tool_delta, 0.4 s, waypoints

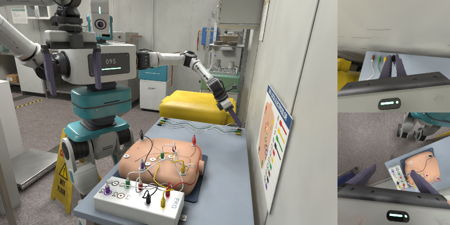R -282 165 663, 0 100 0, 74 0 68, 128. L 401 442 1098, 61 79 -3, -5 0 -100, 14. Base. Camera 538, 1 34 94, 100 -3 0

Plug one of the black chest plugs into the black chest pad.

R500500500 L490573398516459469486 B500500500
